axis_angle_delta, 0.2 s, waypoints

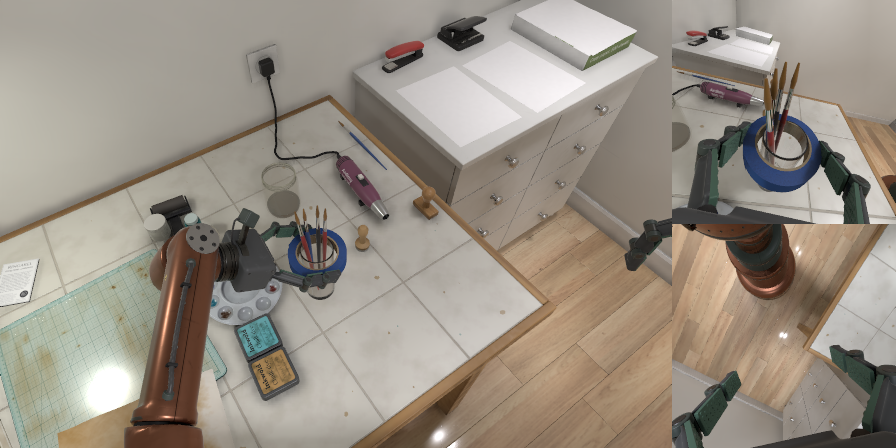R 510 23 1057, 0 0 -100, 0 100 0, 138. L 550 571 894, 55 -67 -50, -77 -64 0, 108. Camera 92 428 1617, 59 14 -80, 20 -98 -2

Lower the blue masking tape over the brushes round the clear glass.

right position: 0.0 0.0 0.0
left position: 0.0 0.1 -7.6; rotation: 0.85 -0.53 0.04 0.7; gripper: 9.8
